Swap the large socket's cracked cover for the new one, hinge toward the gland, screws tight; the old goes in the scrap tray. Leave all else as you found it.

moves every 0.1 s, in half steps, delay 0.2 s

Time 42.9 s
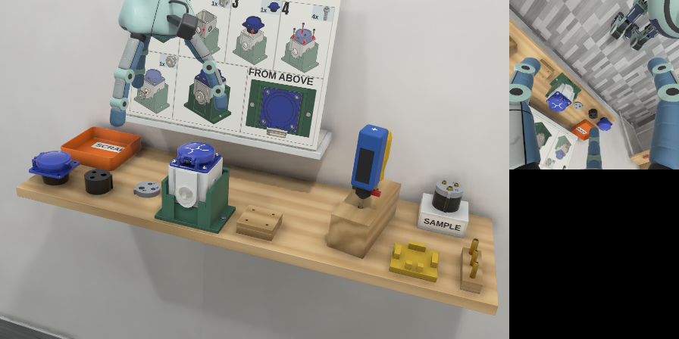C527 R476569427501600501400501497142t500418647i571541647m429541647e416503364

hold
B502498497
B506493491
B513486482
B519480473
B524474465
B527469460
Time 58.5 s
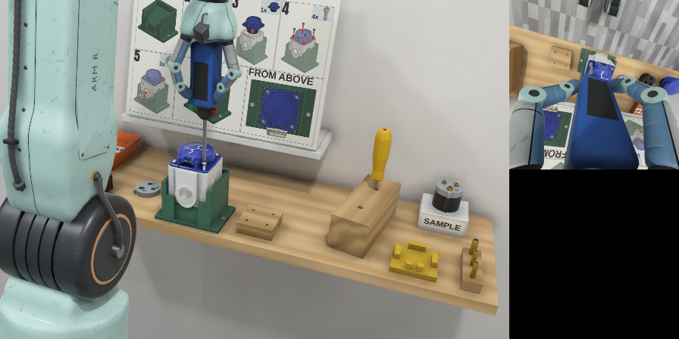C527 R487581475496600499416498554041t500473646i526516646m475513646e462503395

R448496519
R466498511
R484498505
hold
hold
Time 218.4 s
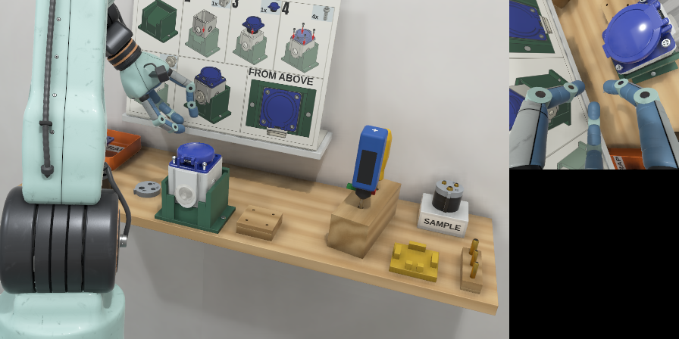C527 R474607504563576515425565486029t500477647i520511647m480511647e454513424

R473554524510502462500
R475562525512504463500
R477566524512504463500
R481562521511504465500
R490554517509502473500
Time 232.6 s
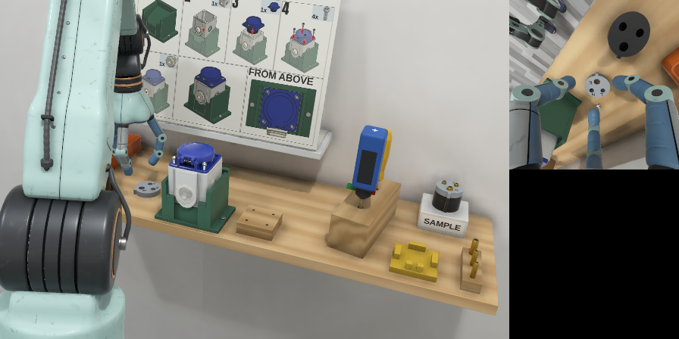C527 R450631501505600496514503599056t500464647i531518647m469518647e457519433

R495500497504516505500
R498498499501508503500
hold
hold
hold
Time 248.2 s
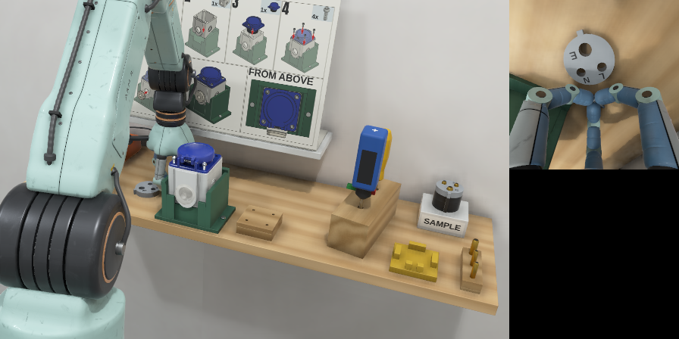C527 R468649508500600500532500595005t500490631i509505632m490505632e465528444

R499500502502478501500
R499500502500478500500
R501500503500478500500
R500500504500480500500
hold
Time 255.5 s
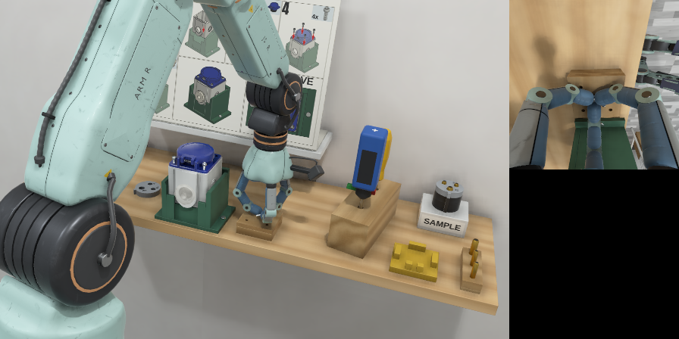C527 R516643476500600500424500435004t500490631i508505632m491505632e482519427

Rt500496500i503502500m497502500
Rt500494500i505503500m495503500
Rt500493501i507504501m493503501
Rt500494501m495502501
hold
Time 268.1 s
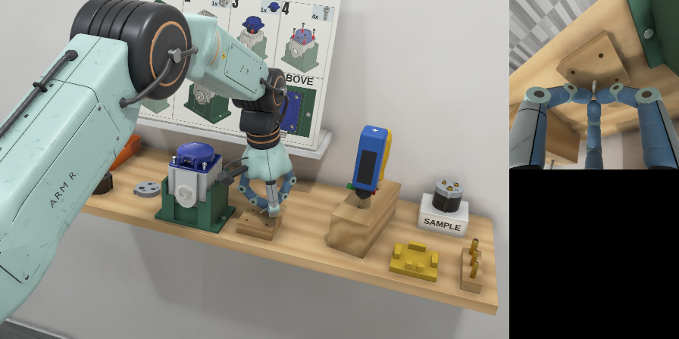C527 R519640479514598511485491598005t500488633i509505633m493504631e474545400

R493508496488502516500
R495508497494502510500
R499508497497500505500
R500506500
hold
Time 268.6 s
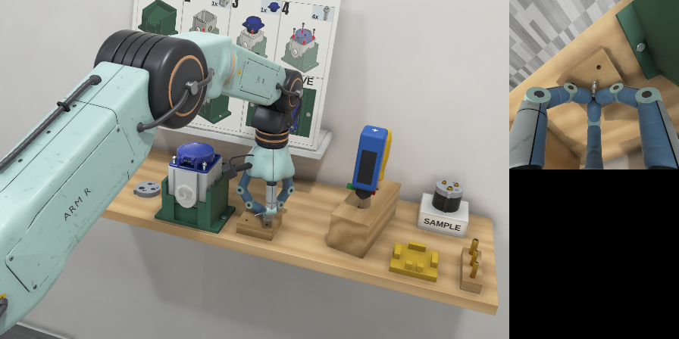C527 R517643478500600500488500599005t500488633i509505633m493504631e478555404

R500502500
Ri499498499
Rt500501500i500499500
Rt500499500i501501500m499501500
Rt500496500i503502500m497502500
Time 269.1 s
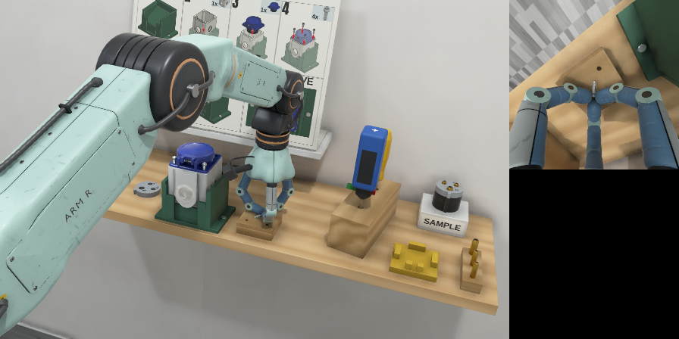C527 R517643478500600500487500599005t500488633i509505633m493504631e478556404

Rt500494500i505503500m495503500
Rt500493500i507503500m493504501
Rt500497500i504502500
hold
hold
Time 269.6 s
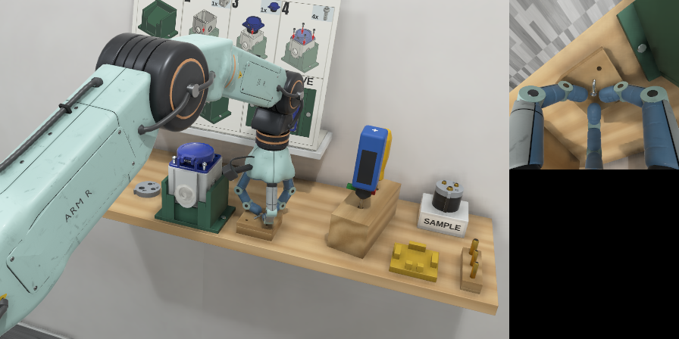C527 R517643478500600500487500599018t500481633i515508633m487507632e478556404

hold
R498502499i500500499
R497502498
hold
hold
hold
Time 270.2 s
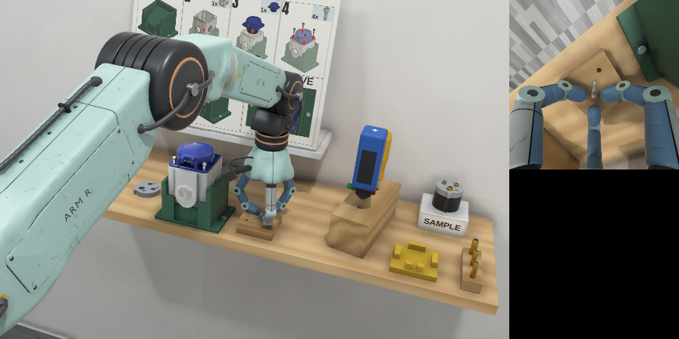C527 R517644477500600500487500599020t500482633i516509632m485509632e478556404

Rt500505500i496498500m504498500
hold
Rt500505500
Rt500505500i496498500m504497500
Rt500504500i496498500m504498500
Rt500501499i498499499m502499499
Ri499498498
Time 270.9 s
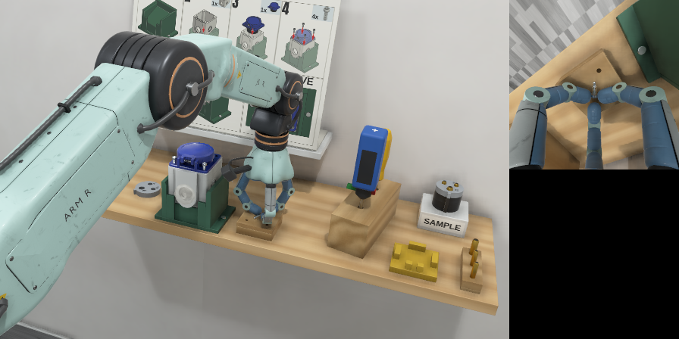C527 R517644477500600500487500599010t500487633i512507632m489507632e478556404

Rt500502499i497497498m502499499
hold
hold
hold
hold
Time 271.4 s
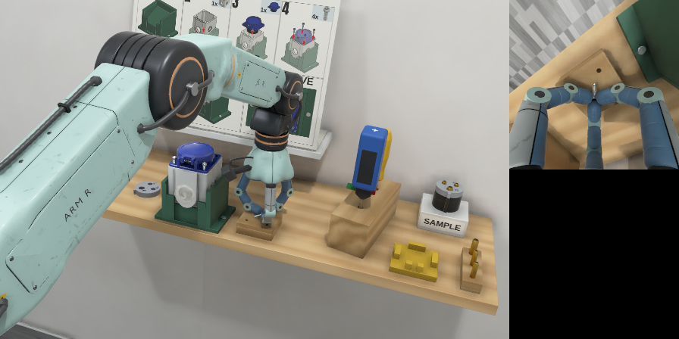C527 R517644477500600500487500599005t500489633i510506632m492505631e478556404

R500498500
R500494500
R500490500
R500488500
R500486500
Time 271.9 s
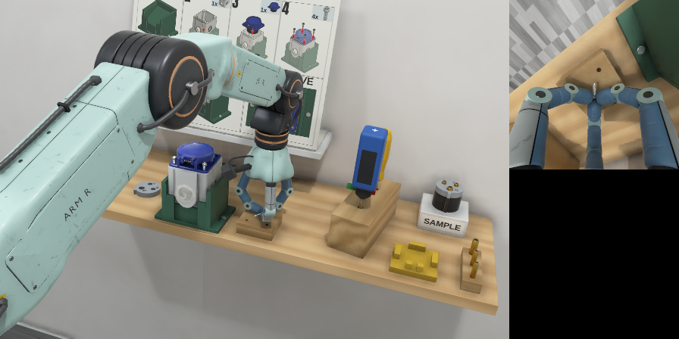C527 R517643477500600500487500599005t500489633i510507633m493504631e478556404

R500486500
R500488500
R500490500
R500494500
hold
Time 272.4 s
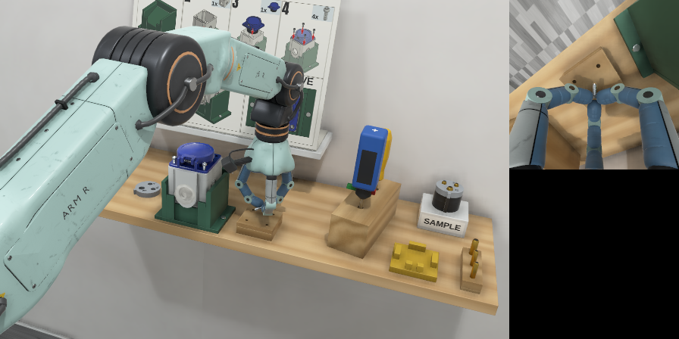C527 R517639477500600500487500599005t500489633i510507633m493504631e478554403

hold
R500500500502500497500
R500498500504500493500
R500496500509498489500
R502496501511496485500
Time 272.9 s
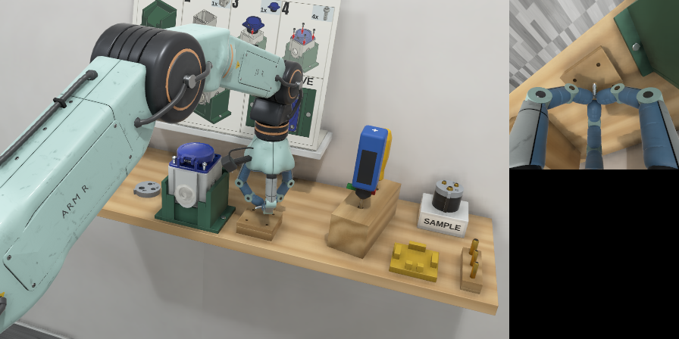C527 R517639477501600501487499599005t500489633i510507633m493504631e477553403

R502498501512496484500
R502498504514498483500
R502498504515498481500
R506498501515496481500i499497499
R506498501514496483500
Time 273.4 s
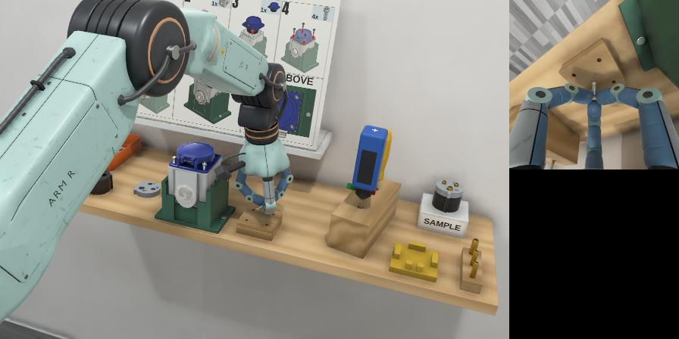C527 R518638478515598512484490598004t500489633i509506632m493504631e473544399

R505498503514496483500
R505498503515498481500
R505500503515498481500
R505500503513498482500
R507500504511498485500
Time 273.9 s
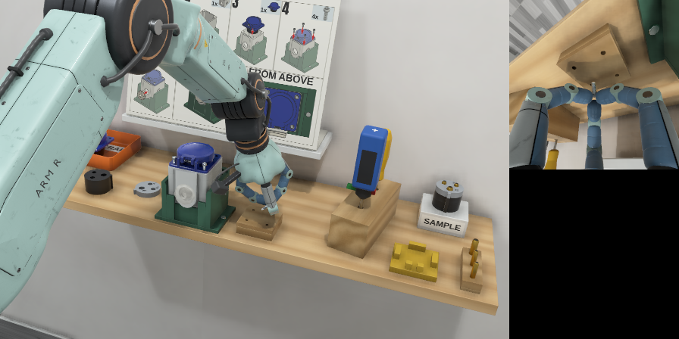C527 R520637479531591526479480596004t500489633i510506633m493504631e469537395

R509500505512498486500
R508502502512500486500
R506502501510500487500
R507500504509500489500
R507500504508500491500
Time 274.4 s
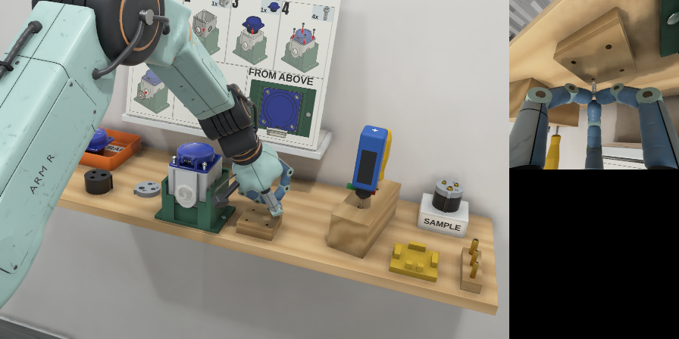C527 R522638481542583537474472593004t500489633i510506633m493504631e467534394

R505502503508500491500
R507502504508500491500
R505502503507500492500
R505502503507500492500
R505500503507500492500
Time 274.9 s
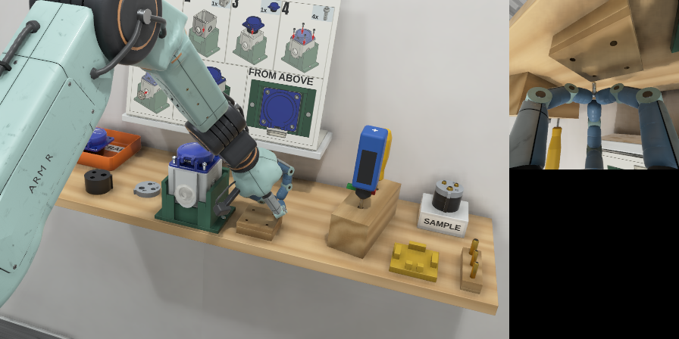C527 R524638482549576542471468590004t500489633i510506633m493504631e467534394

R504500500507500492500
R503500499507500492500
R502500501508500491500
R500500500507500492500
R498500499507500492500
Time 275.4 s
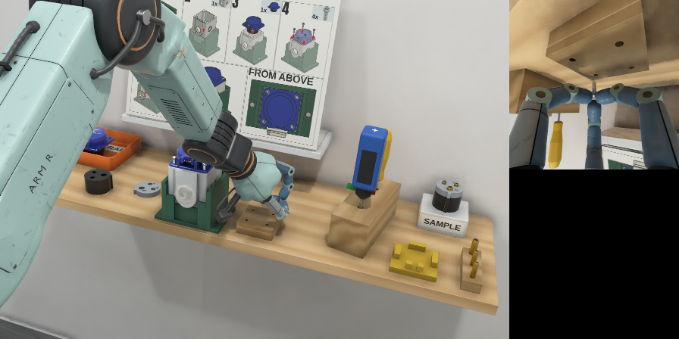C527 R525638482554570547469465588004t500489633i510506633m493504631e467535394

R500498500507502492500
R498500499506500494500
R498500499505500496500
R500498500
hold
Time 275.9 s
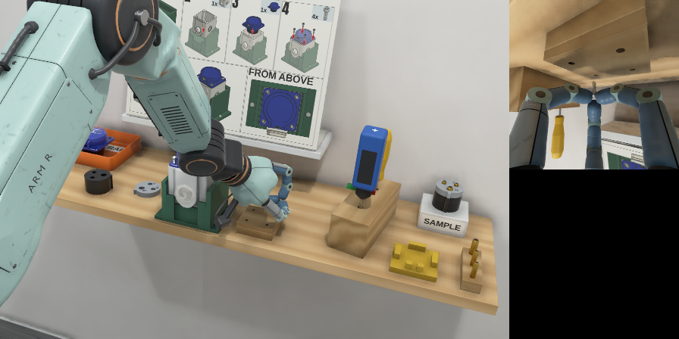C527 R525637482558564551467462586004t500489633i509506633m493504631e466535395

hold
hold
R499504502
R498506503
R498508503
R497508501
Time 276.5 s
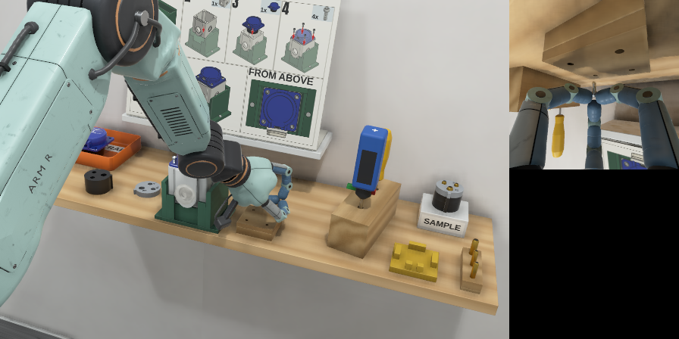C527 R525638482559563551467461586004t500489633i510506633m493504631e466535395

hold
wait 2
R501502498
hold
R503504499
hold
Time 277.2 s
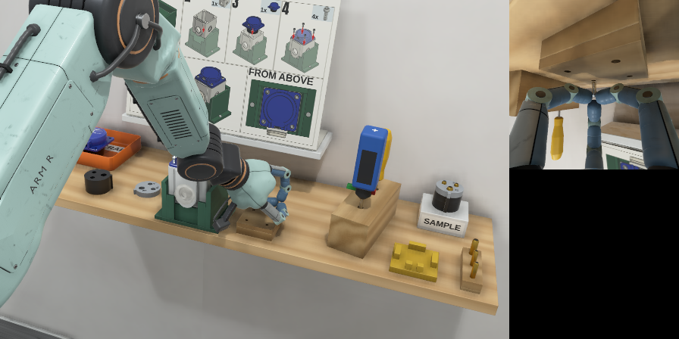C527 R525639483559563551467461586004t500489633i509506633m493504631e466536396

R500502500
hold
hold
R498502499
hold
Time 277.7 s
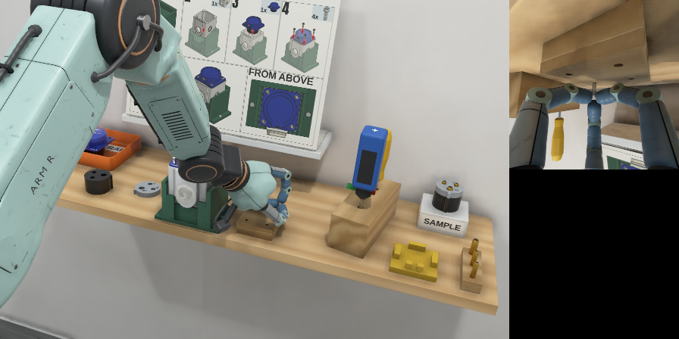C527 R525640482559563551467461586004t500489633i509506632m493504631e466536396

hold
hold
R500502500
R498502499
R498500499
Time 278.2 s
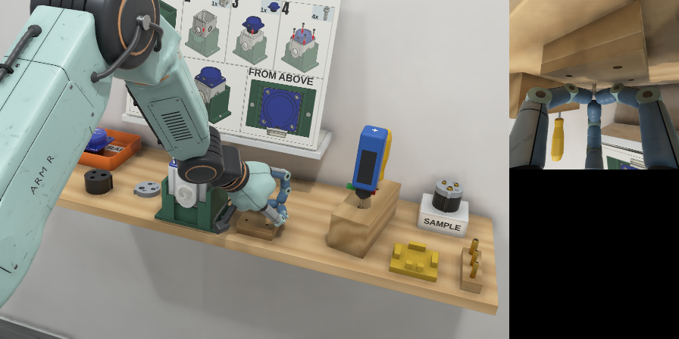C527 R525640482559563551467461586004t500489633i509506632m493504631e466536396

R498498499
R497498498
hold
R497498498
hold
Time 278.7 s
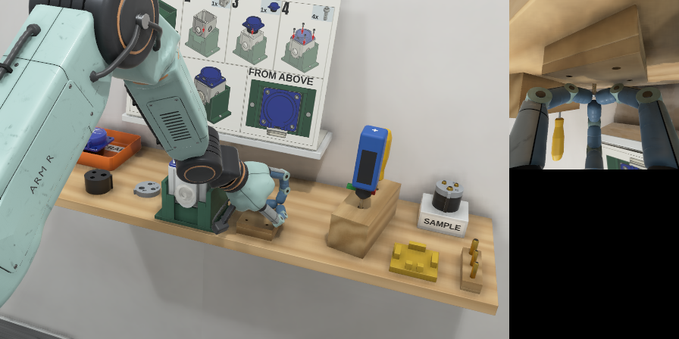C527 R524640482559563551467461586004t500489634i509506632m493504631e466536396

R497498498
R497500498
R497500498
hold
hold
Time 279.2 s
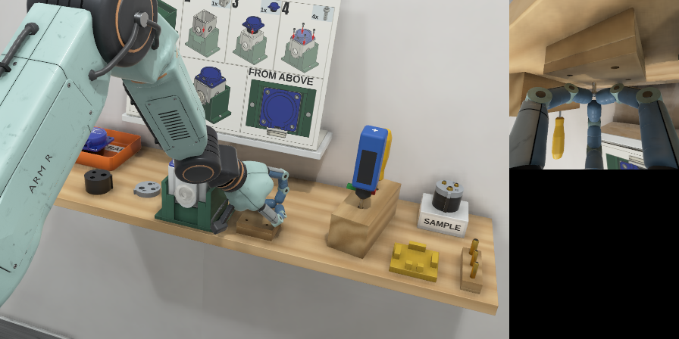C527 R523639482559563551467461586004t500489634i509506633m493504631e465536395

R498500499
R498502496
R496502495
hold
R497500498
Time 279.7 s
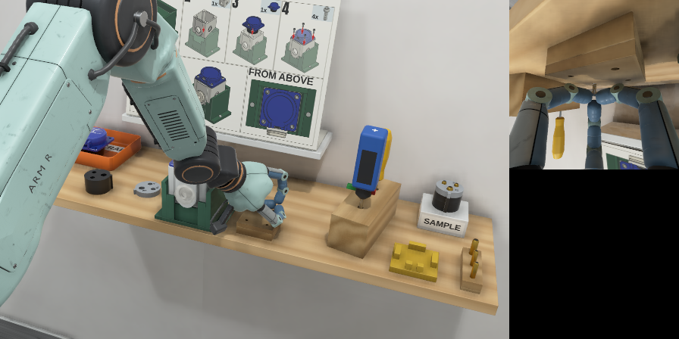C527 R523640481559563551467461586004t500489634i509506633m493504631e465535395

R495500497
hold
R498502496
hold
R500500500
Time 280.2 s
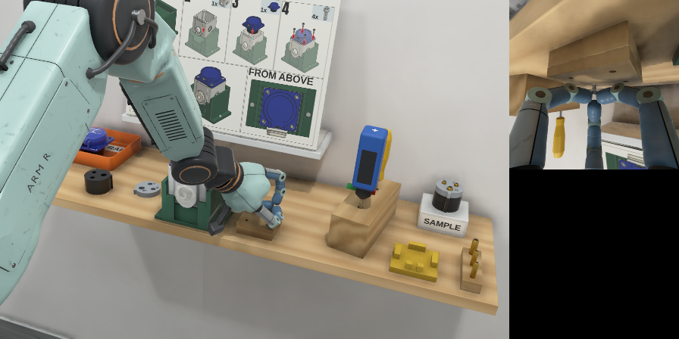C527 R522640480559563551467461586005t500488634i510506633m493504631e465535395

hold
hold
Rt500502498i499498499
Rt500501499i500499500
Rt500499500i501501500m499501500
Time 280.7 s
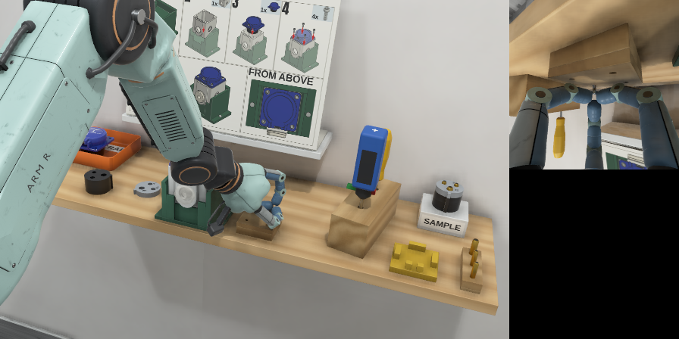C527 R522640480559563551467461586005t500488634i510506633m493504631e465535395

Rt500497500i503502500m497502500
Rt500496500i504502500m496502500
hold
Ri501500500m497501501
R500498500t500500499m498501501
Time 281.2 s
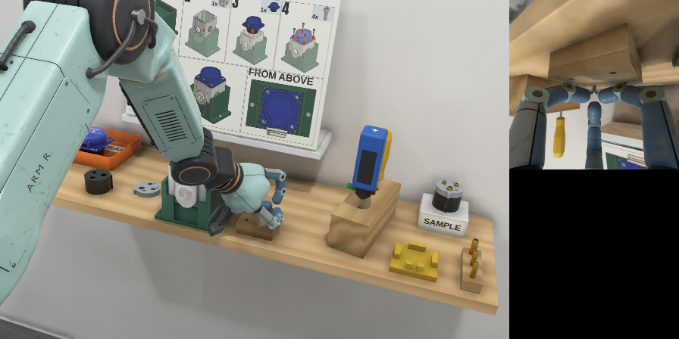C527 R522640480559563551467461586011t500485634i513508633m490506631e465535395

Rt500498499i501500500m496502501
hold
R500498500i502501500m497502501
R500494500t500499500
R500490500
R500482500
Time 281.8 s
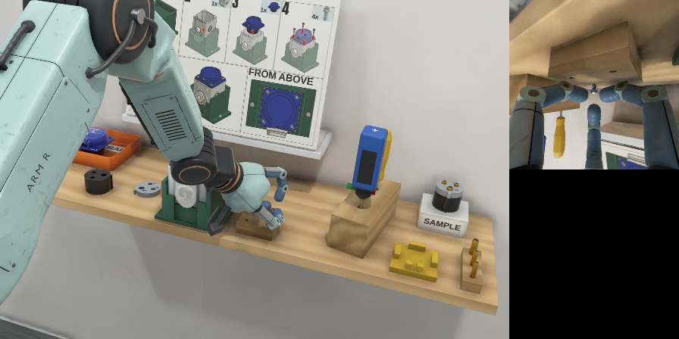C527 R522639480559563551467461586017t500483633i514508633m486508632e465535395

R500478500
R500486500
R500496500
hold
hold
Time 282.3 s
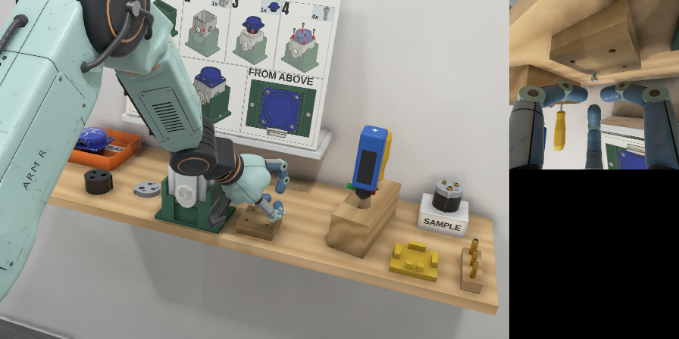C527 R522635480559563551467461586019t500482633i515509633m485509633e464532393

R500496500499500502500
R500492500495500504500
R503492499494500506500
R501492498493500508500
R499490497493500508500
R497490494493500508500
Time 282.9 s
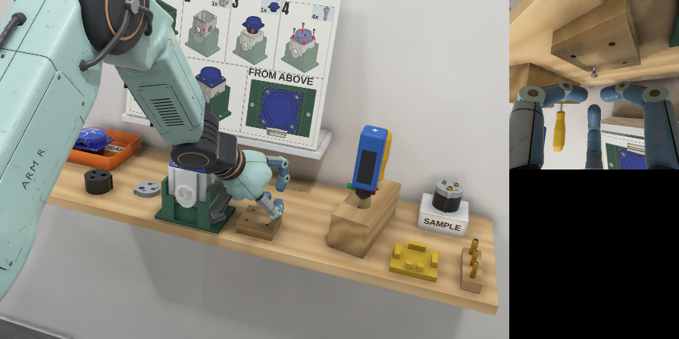C527 R522634480557566549468463587019t500482633i515509633m485509633e464532392

R496492486492500509500
R493492480492500509500
R492490474492500509500
R490490469491500511500
R489492464491500511500
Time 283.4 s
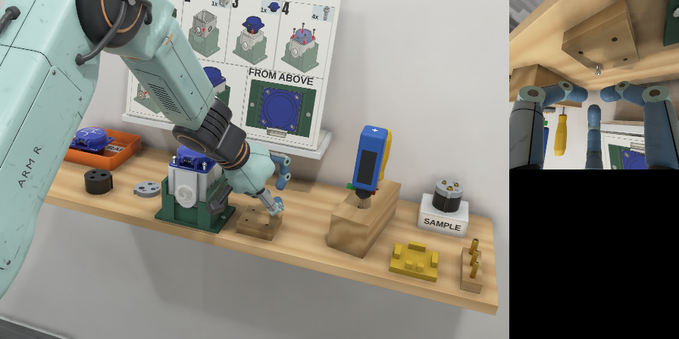C527 R521632477551573545470466589019t500482633i515509633m485509633e464529389

R488492461490500510500
R485494457490500510500
R483498453490498513500
R484498452490496513500
R485500450490492510500
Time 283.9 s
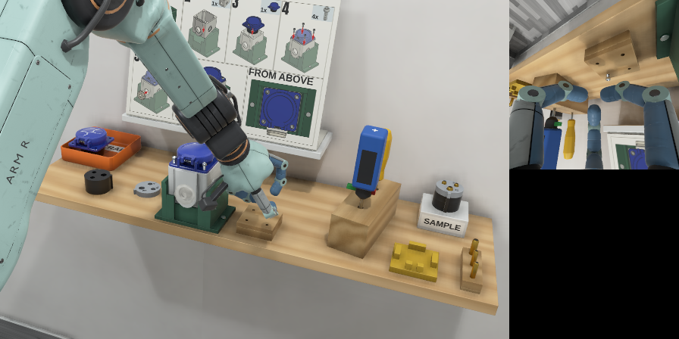C527 R518630467544581539473471592019t500482633i515509633m485509633e463523383

R484500447490488510500
R484500447490486510500
R484500447487486511500
R483500449487486511500
R484500452486484513500
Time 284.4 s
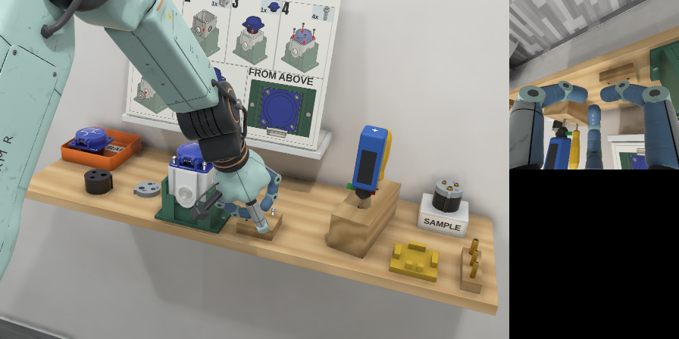C527 R513630453533588534468476592019t500482633i515509633m485509633e462517375

R486498453483480513500
R488498456480478514500
R488500461478476515500
R489500466478476515500
R490500469478476515500
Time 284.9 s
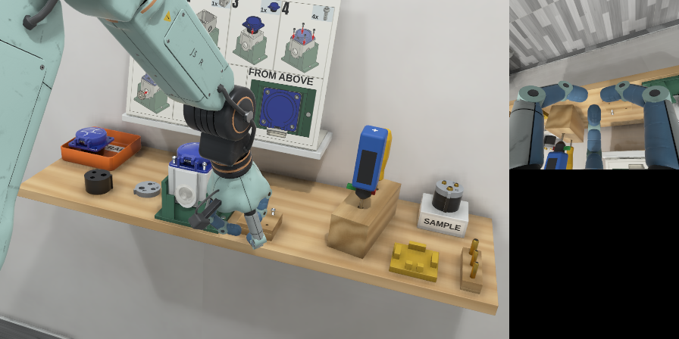C527 R509630440518595525456485588019t500482633i515509633m485509633e461514369

R493500473477476512500
R496500479478478510500
R496500486480482507500
R498500492484484504500
R498500496491490504500
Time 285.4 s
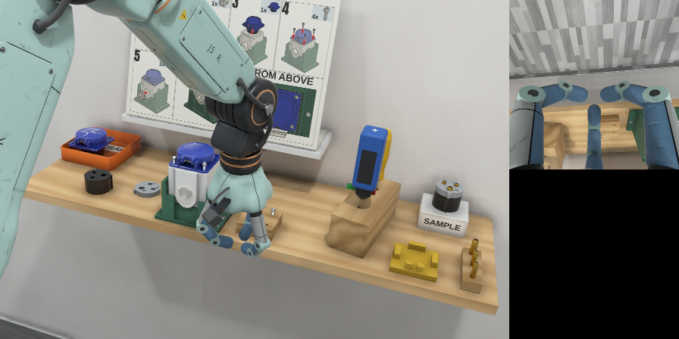C527 R506630431503600508438496579019t500482633i515509633m485509633e464515370

hold
hold
Ri501500500m499500500
Rt500492506i507504506m493504506
Rt500474515i524514515m476514515
Rt500456516i540523516m460523516
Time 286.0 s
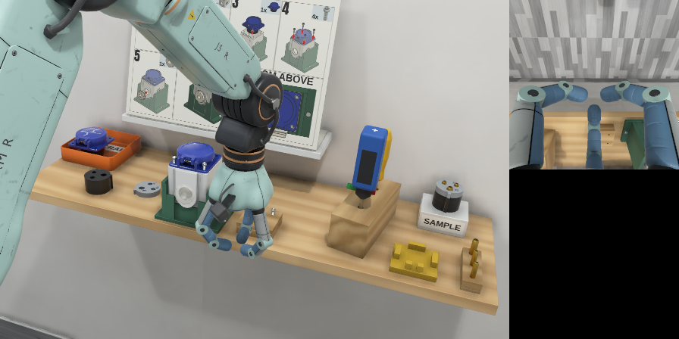C527 R506630430500600500433500574019t500482633i515509633m485509633e465517372

Rt500450509i547527508m453527508
Rt500464500i533519500m467519500
Rt500477496i520512496m480512496
Rt500489497
Rm496502499
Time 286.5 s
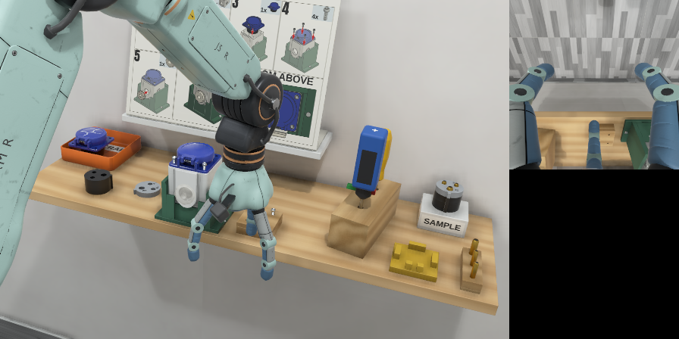C527 R506630430500600500433500574128t500429649i563536649m437536649e465517372

Rt500498500
Rt500505501i496498500m504497500
Rt500516500i489494500m511494500
Rt500513500m510494500
Rt500509499i491494499m509495499
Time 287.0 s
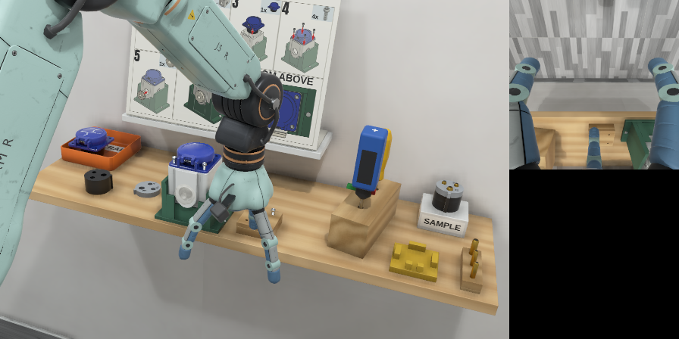C527 R506630430500600500433500574142t500419647i570541647m430540647e465517372

Rt500505500i491494500m509495500
Rt500504500i490494500m510494500
Rt500505500i489494500m511494500
Rt500506500i490494500m510494500
Rt500507500i490494500m510494500
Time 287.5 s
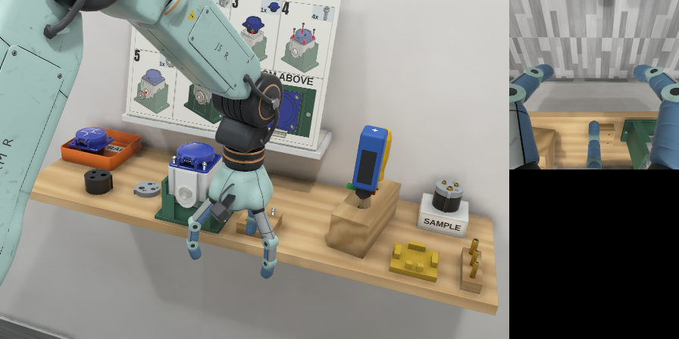C527 R506630430500600500433500574110t500435647i554531647m446531647e465517372

Rt500508500i489494500m510494500
Rt500509500i489494500m510494500
Rt500509500i490494500m510494500
Rt500509500i490494500m510494500
Rt500511500i490494500m511494500
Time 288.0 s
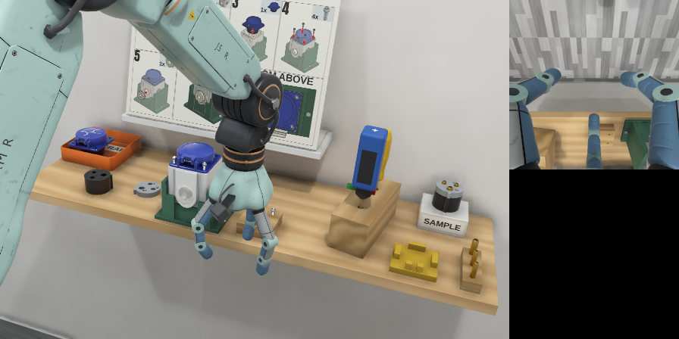C527 R506630430500600500433500574080t500445647i539522647m461523647e465517372

Rt500512500i489494500m511494500
Rt500512500i489494500m511494500
Rt500512500i489494500m511494500
Rt500513500i490494500m510494500
Rt500513500i495497500m505497500
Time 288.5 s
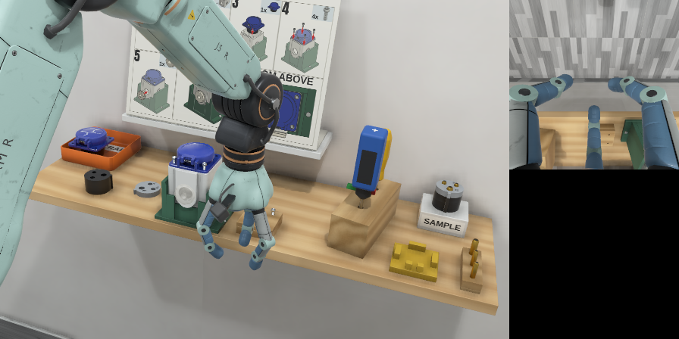C527 R506630430500600500433500574047t500462647i524514647m476514647e465517372

Rt500513500i496498500m504497500
Rt500503499i496498498m505497498
Rt500509496i486492493m515492493
Rt500503499i497498499m503498499
Rt500511497i490494495m509495495
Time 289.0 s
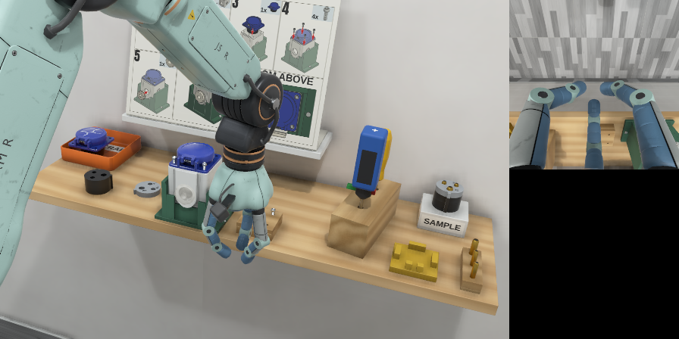C527 R506630430500600500433500574020t500480647i515509647m485508647e465517372

Rt500514494i487492491m513492491
Rt500498501i504502502m496502502
Rt500494503i508506504m492506504
Rt500494504 B501500500
B507500500
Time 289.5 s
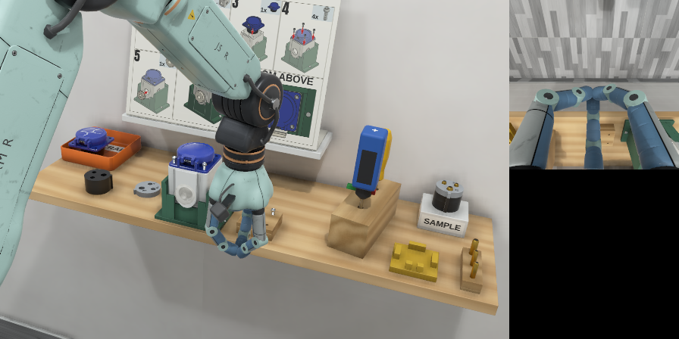C527 R506630430500600500433500574000t500490643i506502642m494502642e465517372

B519500500
B533500500
B545500500
R501502505 B554500500
B560500500
